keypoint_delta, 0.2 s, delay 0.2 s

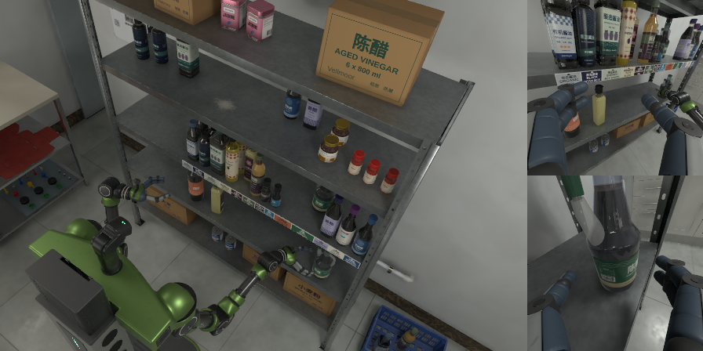R 366 1754 1032, 94 34 -7, -7 0 -100, 111, tips 0 -64 146, 12 63 146, -12 63 147. L -338 1465 1213, 91 8 41, 41 1 -91, 74, tips 0 46 146, 12 -45 147, -12 -45 147. Base. Camera 2442, 6 74 67, 100 -8 0

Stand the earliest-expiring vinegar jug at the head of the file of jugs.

R542499497500501504500501495t500500500i500500501m500500500 L500500500502500496498500504t500500500i500500500m500500500 B500500500
